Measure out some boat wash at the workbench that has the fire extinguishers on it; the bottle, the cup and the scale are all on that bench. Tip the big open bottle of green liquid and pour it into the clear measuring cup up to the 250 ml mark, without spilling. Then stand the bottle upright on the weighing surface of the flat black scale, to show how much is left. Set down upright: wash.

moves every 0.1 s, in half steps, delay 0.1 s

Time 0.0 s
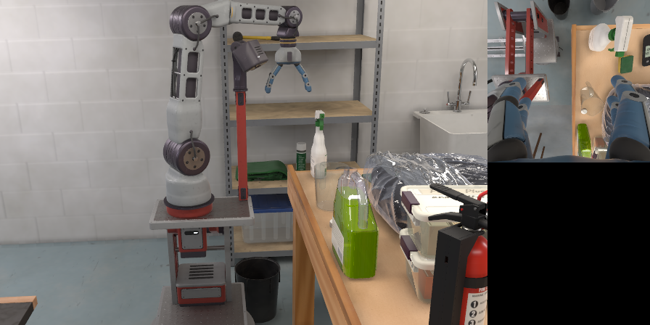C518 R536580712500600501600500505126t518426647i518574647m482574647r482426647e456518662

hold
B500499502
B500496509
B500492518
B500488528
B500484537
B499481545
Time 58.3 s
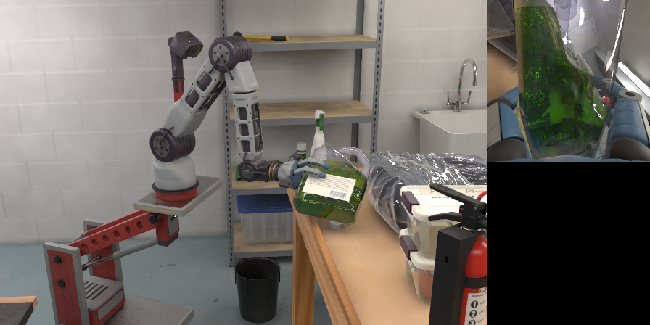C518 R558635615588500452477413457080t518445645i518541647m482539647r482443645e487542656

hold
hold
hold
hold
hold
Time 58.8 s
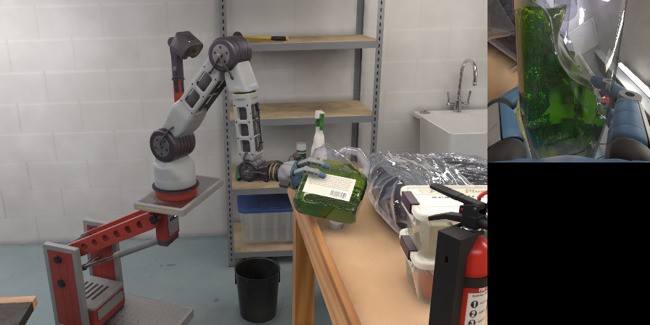C518 R558635616588500452477413457080t518445645i518541647m482538647r482443645e487542656

hold
hold
hold
hold
hold
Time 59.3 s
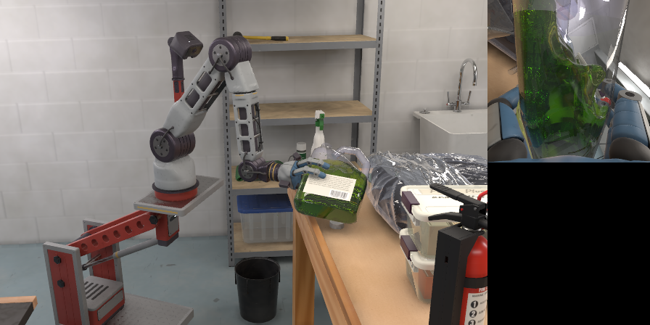C518 R558635616588500452477413457080t518445645i518541647m482538647r482443645e487542656

hold
hold
hold
hold
hold
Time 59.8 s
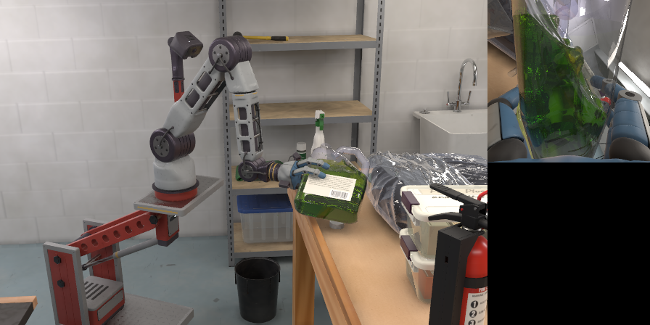C518 R558635616588500452477413457080t518445645i518541647m482538647r482443645e487542656

hold
hold
hold
hold
hold
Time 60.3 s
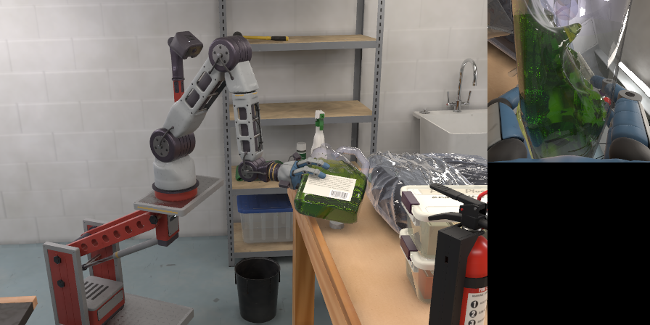C518 R558635616588500452477413457080t518445645i518541647m482538647r482443645e487542656

hold
hold
hold
hold
hold
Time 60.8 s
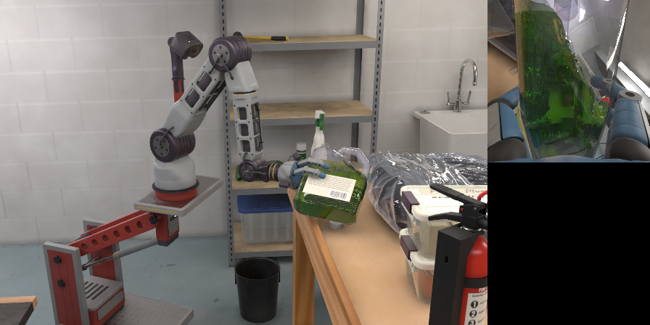C518 R558635615588500452477413457080t518445645i518541647m482538647r482443645e487542656

hold
hold
hold
R500486500495500496500
hold
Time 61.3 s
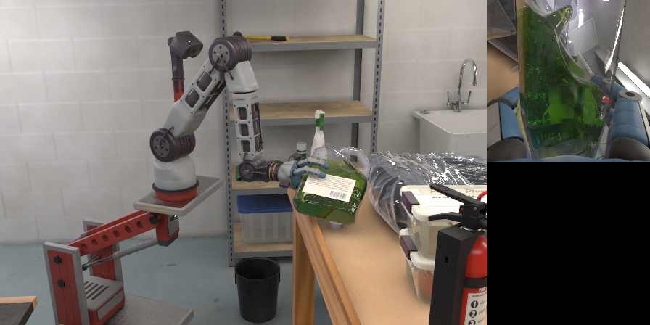C518 R558635615588500452477413457080t518445645i518541647m482538647r482443645e486542656

R498488501
hold
hold
hold
hold
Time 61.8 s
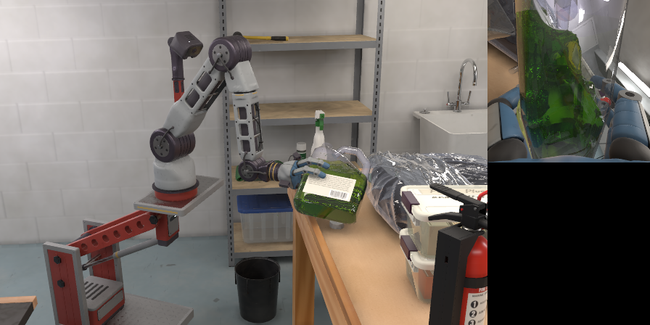C518 R558635616588500452476413457080t518445645i518541647m482538647r482443645e486542656

hold
hold
hold
hold
hold
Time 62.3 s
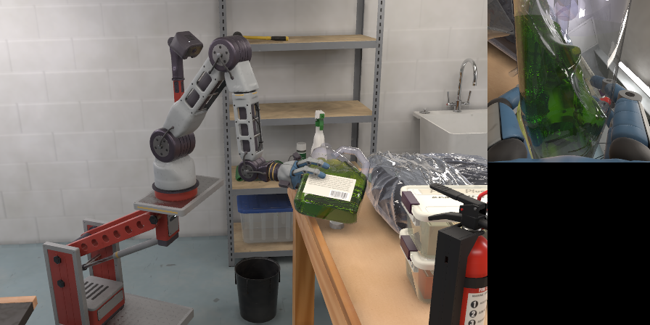C518 R558635616588500452476413457080t518445645i518541647m482538647r482443645e486542656

hold
hold
R500488500
hold
hold
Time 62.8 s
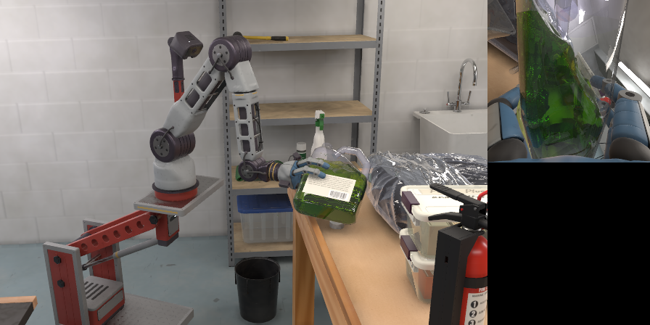C518 R558635615587500452476413457080t518445645i518541647m482538647r482443645e486542656

hold
hold
hold
hold
hold
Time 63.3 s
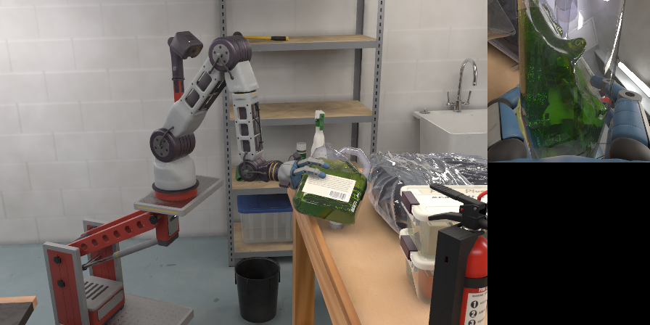C518 R558635616588500452476413457080t518445645i518541647m482538647r482443645e486542656

hold
hold
hold
hold
hold
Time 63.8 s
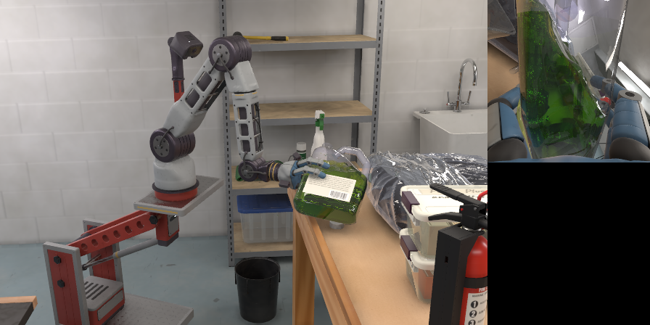C518 R558635616588500452476413457080t518445645i518541647m482538647r482443645e486542656

hold
hold
hold
hold
hold
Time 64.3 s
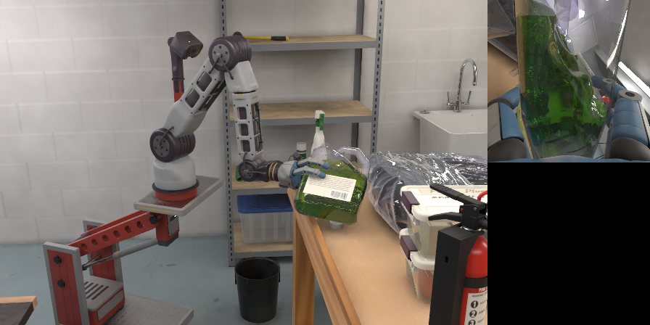C518 R558635616588500452476413457080t518445645i518541647m482538647r482443645e486542656

hold
R500476504500500496500
R501462509501500495500
R500446512506498494500
R501440513509498495500
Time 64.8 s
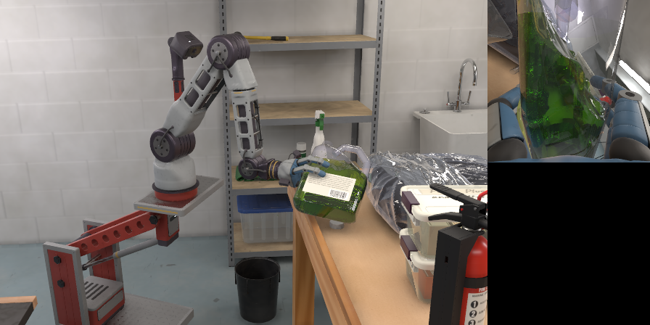C518 R558631616587501451476415454080t518445645i518541647m482538647r482443645e482538660

R502428520511496496500
R505418527513494495500
R508410533515492494500
R511406535516492495500
R515406542516490495500
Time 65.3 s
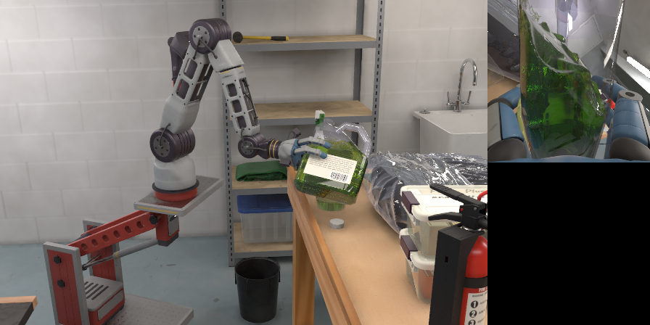C518 R559617622589507456477422442080t518445645i518541647m482538647r482443645e468528671

R519404547515488498500
R523406554515486498500
R527404561513482499500
R532408567513480499500
R539414570512480500500
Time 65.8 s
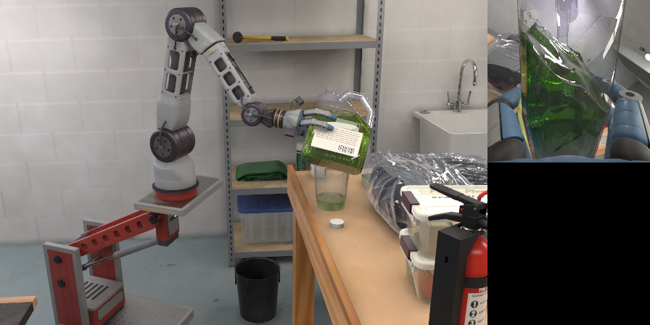C518 R565597634593515467485433427080t518446646i518541647m482539647r482443645e448520685

R547424572512480500500
R553434573510480501500
R563446575509482499500
R569460573506482499500
R575476572506482499500
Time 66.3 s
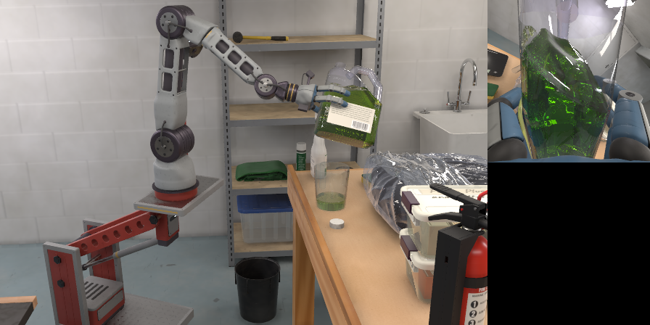C518 R579582655597522487502443418080t518446646i518542647m482539647r482444645e444519690

R576484569504484500500
R578488570503484498500
R578490570503484498500
R579492567503484498500
R579492567503486498500
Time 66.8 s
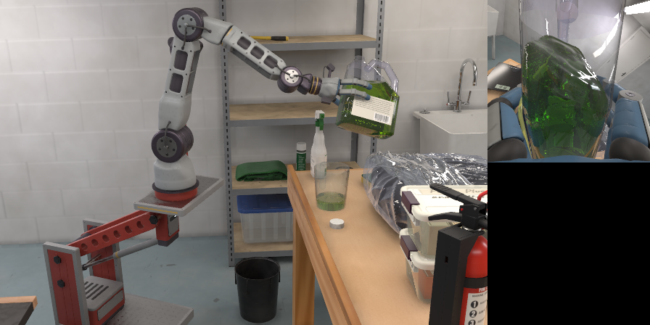C518 R600582673597525502515447417080t518446646i518542647m482539647r482444645e459522689

R579490567503486498500
R580490569503486498500
R579490567503484498500
R579492567503484498500
R578488565505486497500
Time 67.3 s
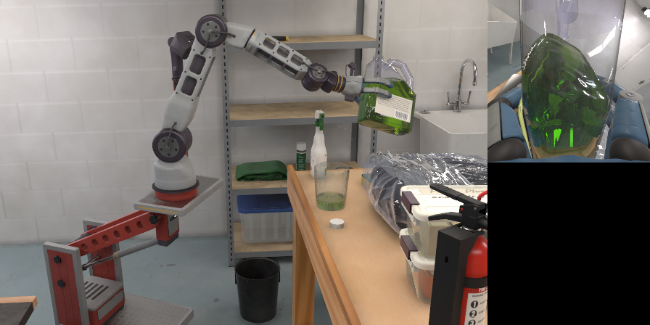C518 R621584691595528515527451417080t518446646i518542647m482539647r482444645e477529690

R578488565505486497500
R580490564506486499500
R580492564504486500500
R576500562506488499500
R570508559508488498500
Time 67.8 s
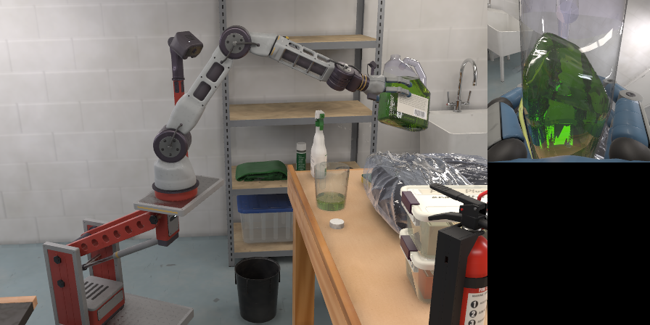C518 R642586709591530527539455420080t518447646i518542647m482540647r482444645e496540693

R560520551509490499500
R550528542509494499500
R539534535511496498500
R533540532511498498500
R527546526511498498500
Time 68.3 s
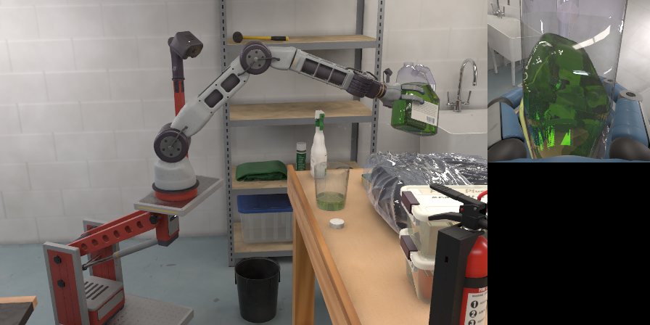C518 R655596720588530535545462420080t518447646i518543647m482540647r482445645e508551696

R522552522511500498500
R517556518513500499500
R515556517512500500500
R514552515511500498500
R512548516511502498500
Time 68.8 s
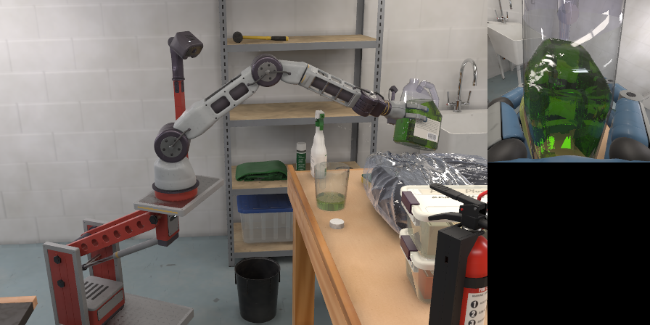C518 R661615727587530539547471417080t518448646i518544647m482541647r482445645e518564698

R510540513511502498500
R507530512508500498500
R506516506508500498500
R503506505
R501494502507500496500
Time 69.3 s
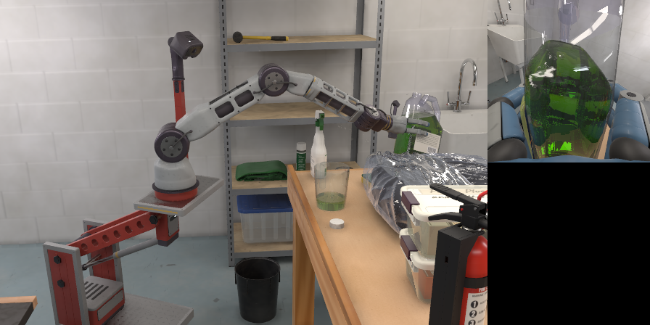C518 R664628730587529540547477414080t518449646i518544647m482542646r482446645e523571699

hold
hold
hold
hold
R497486499503500498500
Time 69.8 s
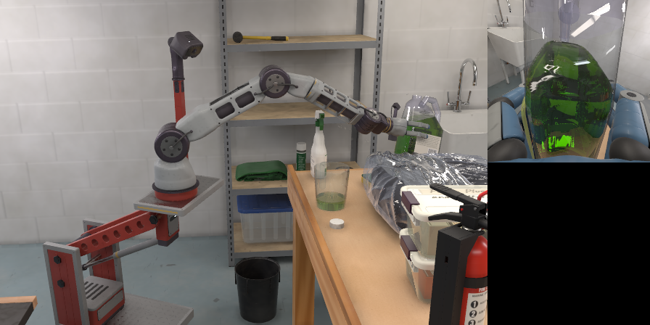C518 R664628730587528540546478414079t518449646i518545647m482542646r482447645e523572699

hold
hold
hold
hold
hold
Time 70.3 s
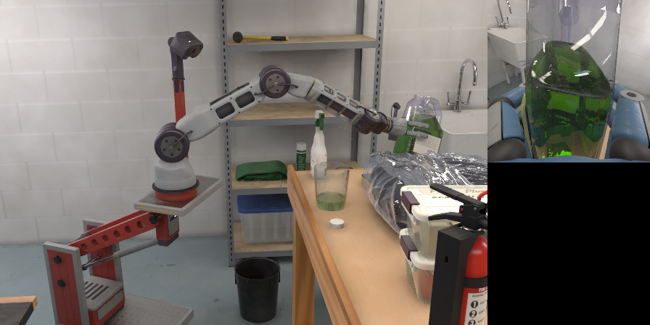C518 R664628730587528540547479414079t518450646i518545647m482543646r482447645e523572699

hold
hold
hold
hold
hold
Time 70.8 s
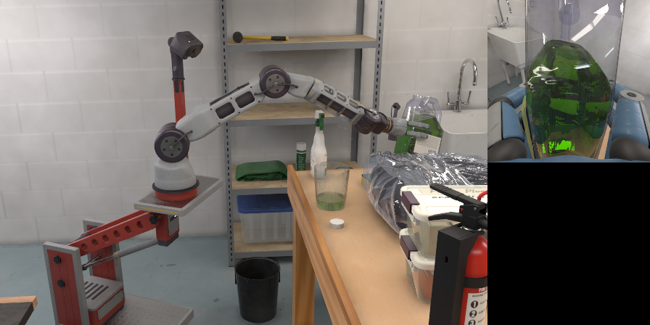C518 R664628730587528540547479414079t518450646i518545647m482543646r482447646e523572699

hold
hold
hold
hold
hold
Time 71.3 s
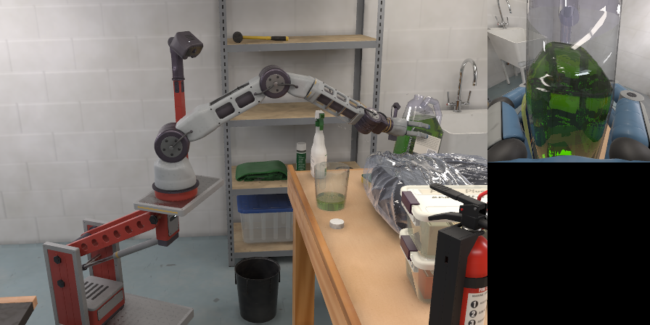C518 R664628730587528540547479414079t518450646i518545647m482543646r482447646e523572699

hold
hold
hold
hold
hold
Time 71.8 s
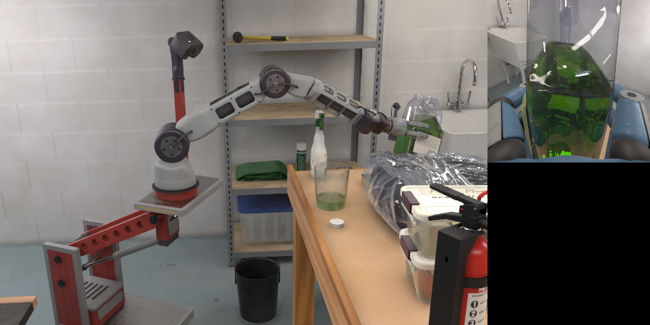C518 R664628730587528540547479414079t518450646i518545647m482543646r482447645e523572699

hold
hold
hold
hold
hold
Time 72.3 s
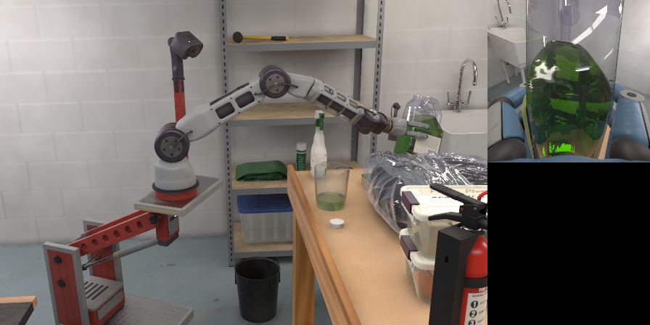C518 R664628730587528540546479414079t518450646i518545647m482543646r482447646e523572699

hold
hold
hold
hold
hold
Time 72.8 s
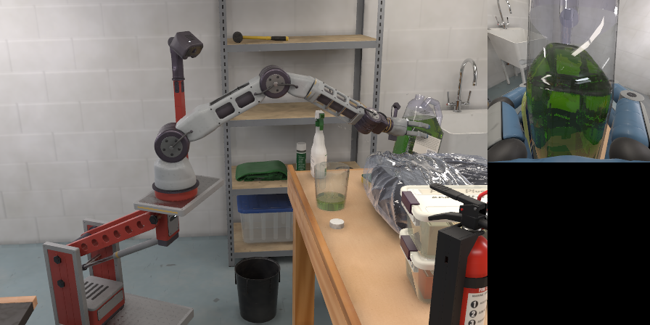C518 R664628730587528540547479414079t518450646i518545648m482543646r482447645e523572699

hold
hold
R498490501506498494500
R497494502508498490500
R495502503510500489500
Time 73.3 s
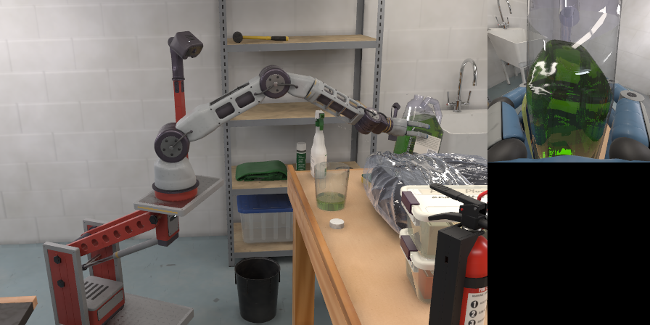C518 R664629730587526541547480414079t518450646i518546647m482543647r482448646e523573699

R493502504510500489500
R494502506513500490500
R496502505513500490500
R496502505513500490500
R495504503512500488500
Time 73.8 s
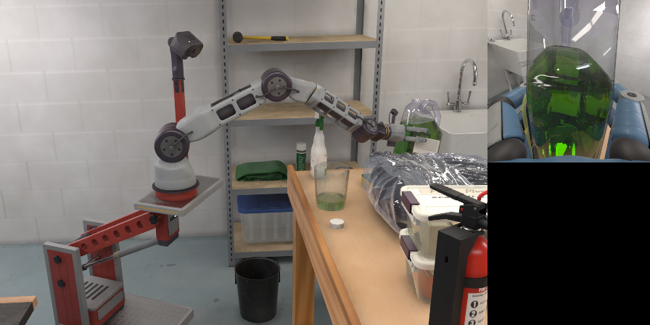C518 R663632732589518543545485412079t518450646i518546647m482543646r482448645e525576699

R496504505512500488500
R496502505512500488500
R496504505513500490500
R495506503511500491500
R496508500508500490500
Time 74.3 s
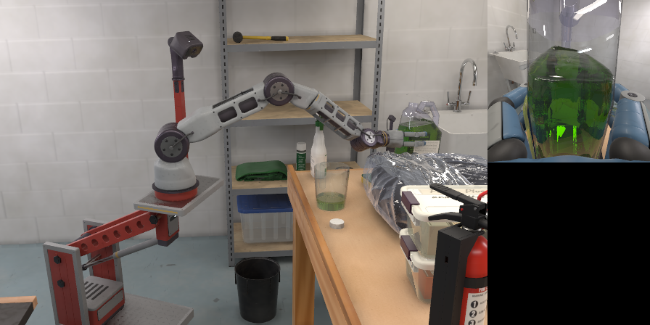C518 R663635733590507544544490411079t518452646i518547647m482545647r482450646e527580700

R497506499507500491500
R497506499505498492500
R496504500505498492500
R498508501506500494500
R498512501506500494500
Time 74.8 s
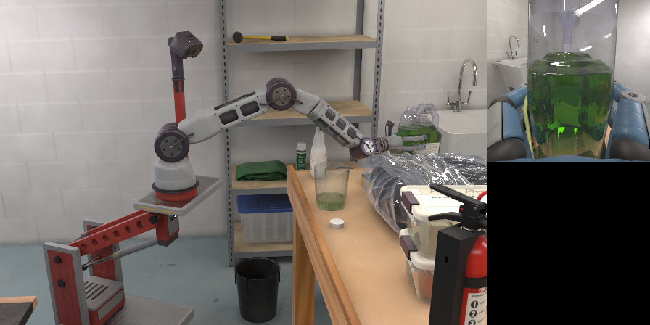C518 R662638732590500544544492411079t518452646i518547647m482545647r482450646e529584700

R499512503
R499514503
R499508503
hold
R499504503498500501500
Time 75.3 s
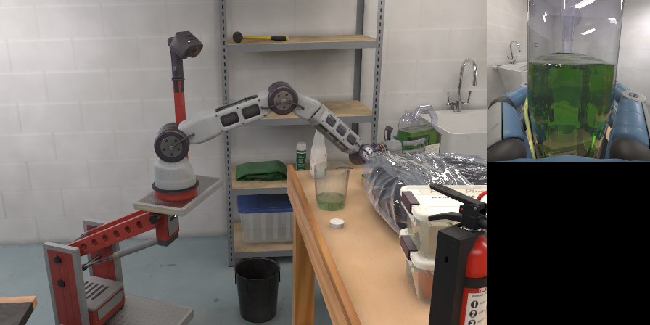C518 R662640732590495544544494410079t519453646i518548647m482545647r482450646e530587700

hold
R500490500501500497500
hold
R500492500
hold
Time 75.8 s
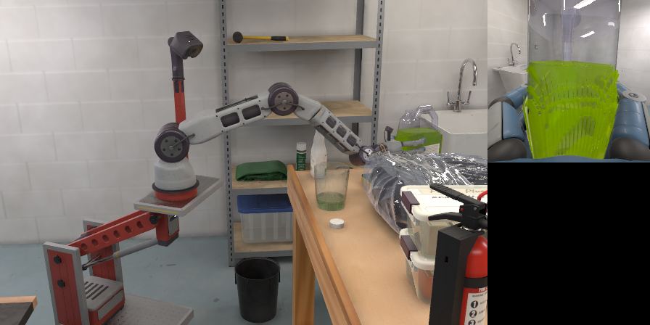C518 R662640732590494544544494410079t518452646i518548647m482545647r482450646e530588700

R500490500501500497500
hold
hold
R498490501
Rt500528496i500461492m500464492r500542492
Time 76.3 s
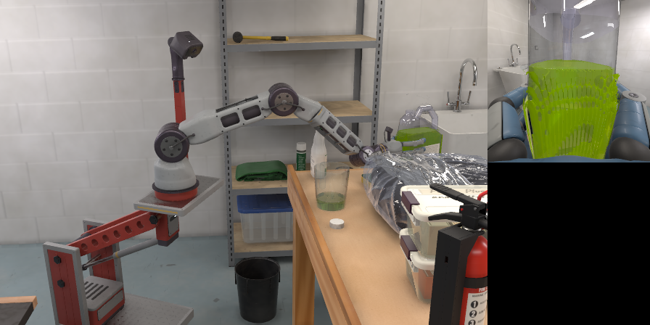C518 R662640732589493544544495410079t518452646i518548647m482545647r482450646e530588700

R498498501498500501500t500514499i500481498m500482498r500521499
Rt501500500i500500501m500500501r500500501
Rt500499500i500500501m500500501r500499500
Rt500499500i500500501m500500501
Rt500499500m500499500r500499500
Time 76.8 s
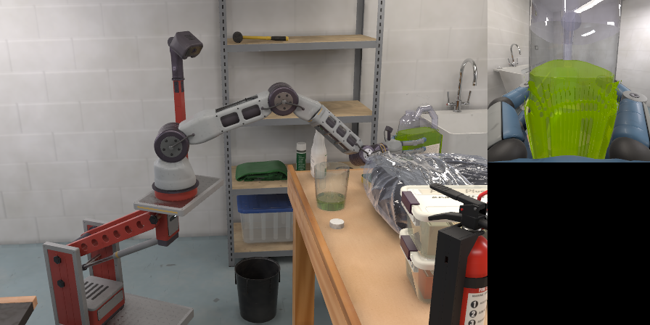C518 R662639732589493544544494410083t518451646i518550647m482548647r482448646e530587700

Rt500499500i500501500m500500499r500499500
Rt500494500i500505499m500505499r500495500
Rt500492500i500509499m500510499r500493500
Rt500491500i500511499m500512499r500491500
Rt500492501i500509500m500510500r500493501
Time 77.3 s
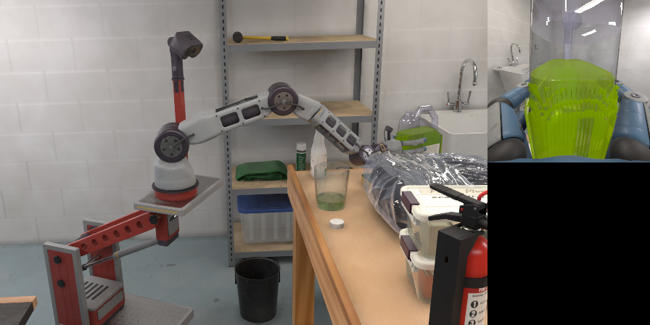C518 R662640732590493544544494410093t518445646i518554647m482553647r482444646e530588700

Ri500504500r500496500
Rt500498500m500502500r500499500
Rr500501500
hold
hold
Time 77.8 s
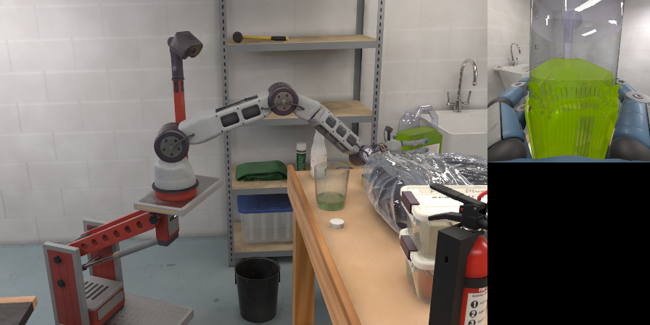C518 R662640732590494544544494410109t518438646i518562647m482562646r482438646e530588700

hold
hold
hold
R500502500496500505500
R501502497494500506500
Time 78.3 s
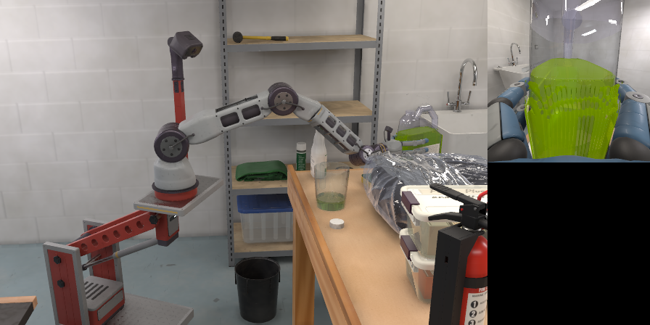C518 R662640732590494544544494410109t518438646i518562647m482562646r482438647e530587700

R499500498496500505500
R500502500
hold
hold
R491502496t500498500i500502500m500502500r500498500
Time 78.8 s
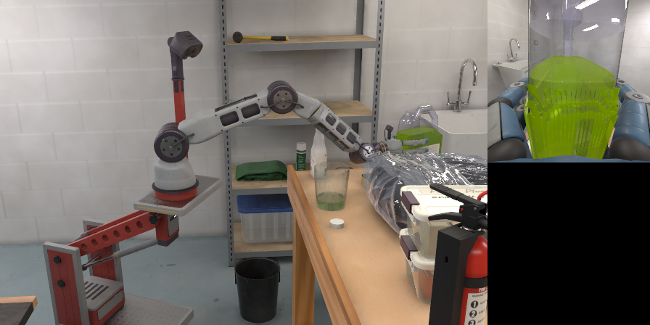C518 R662640732590498544544493410109t518438646i518562647m482562646r482438647e530586700

R477504493501500502500t500499500i500500499m500501500r500499500
R463498485504500502500t500497500i500503500m500504500r500497500
R452490477505500504500t500497500i500502500m500502500r500499500
R444484473i500503500m500503500r500497500
R443480474502500503500t500497500i500502500
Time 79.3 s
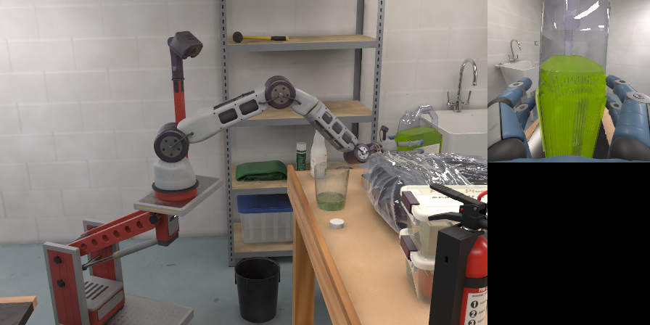C518 R654640728590499544544496410115t518434646i518565646m482565646r482435647e526577697

R444476473503500505500i500502500m500502500r500497500
R446470471t500497500i500502500m500502500
R444460473504500502500t500499500i500502500m500502500r500498500
R442448472t500496500i500505500m500505500r500495500
R444440473t500496500i500506500m500506500r500494500
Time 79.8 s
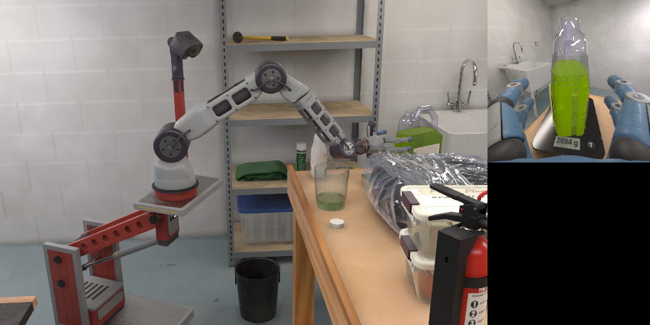C518 R641633722590500544544499410122t518430646i518568646m482568646r482432646e519565694

R451444476r500496500
R462454483
R473466486
R486480492
hold
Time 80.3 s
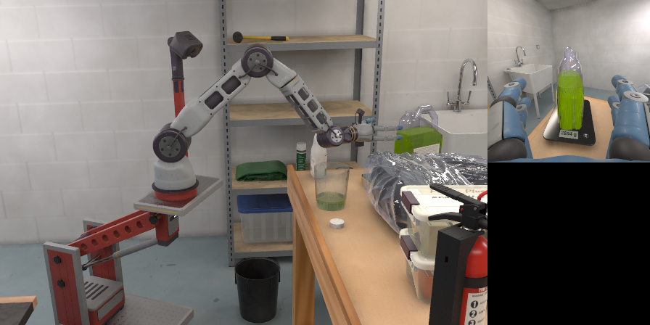C518 R629620716590500544544499410126t518426646i518574646m482575646r482426646e508551691

R500498500
hold
hold
hold
hold
